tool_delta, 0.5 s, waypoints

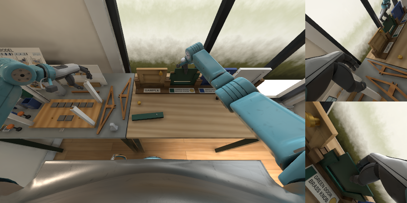R 229 474 573, 27 96 -3, -11 6 99, 1, tips 15 38 125, 24 56 125, 7 53 125. L -341 370 367, 8 98 19, -37 21 -90, 48, tips 15 -15 124, 24 -79 125, 6 -78 125. Base. Head 0 56. Camera 631, 0 83 56, 100 0 0

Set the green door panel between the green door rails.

R507502526499500499499t501514495i499495498m499489494 L500500500500500500499t500500500i500499500m500500500
